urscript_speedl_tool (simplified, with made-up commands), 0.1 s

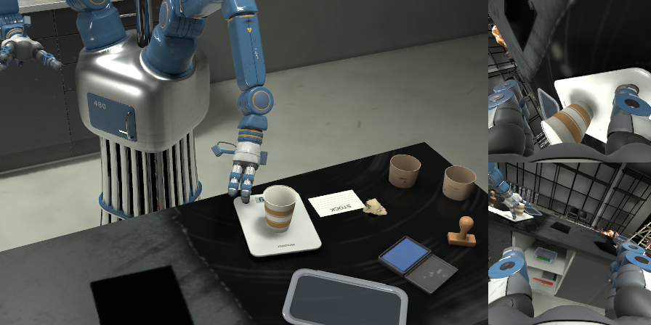R -543 821 1601, 47 7 -88, -84 -27 -47, 115, tips 0 -72 116, 15 70 117, -15 70 117. L 27 970 1258, -12 74 -67, 12 68 73, 115, tips 0 72 116, 15 -71 117, -15 -71 117. Camera 2059, 2 58 82, 100 -3 0

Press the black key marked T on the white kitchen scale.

right: speedl(in_tool([0.000, 0.000, 0.000, 0.00, 0.00, 0.00]), a=5)
right: rq_move(0)
right: set_thumb([0.000, 0.000, 0.000])
right: set_index([0.000, 0.000, 0.000])
right: set_middle([0.000, 0.000, 0.000])
left: speedl(in_tool([-0.003, 0.022, 0.011, 0.00, 0.00, 0.00]), a=5)
left: rq_move(0)
left: set_thumb([0.000, 0.000, 0.000])
left: set_index([0.000, 0.000, 0.000])
left: set_middle([0.000, 0.000, 0.000])
